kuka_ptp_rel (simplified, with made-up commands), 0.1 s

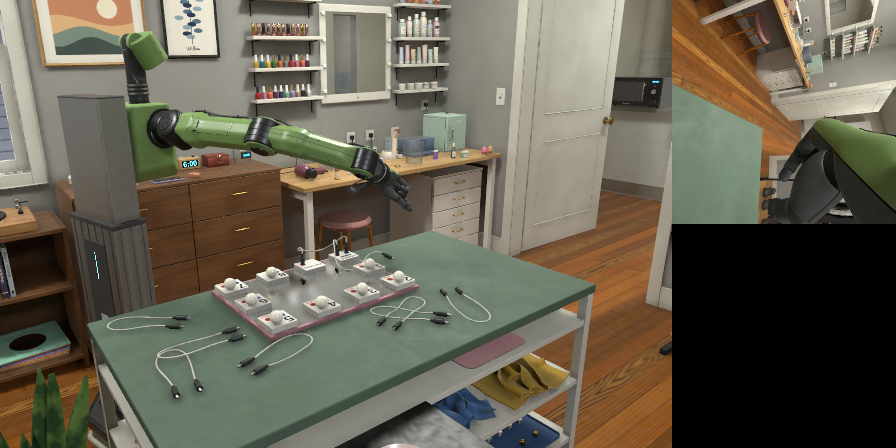R joints -34 93 36 48 43, 392 -793 1003, 40 -54 -74, 84 54 6, 12, tips 15 28 124, 15 66 126, 7 43 74, -10 40 66. Torso joints 677. Base. Camera -920 -1585 1415, 74 60 -29, 63 -78 -2

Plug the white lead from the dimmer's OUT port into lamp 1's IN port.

PTP_REL {A1 -1.38, A2 -0.61, A3 0.18, A4 1.40, A5 0.78}
GRIP(11.1)
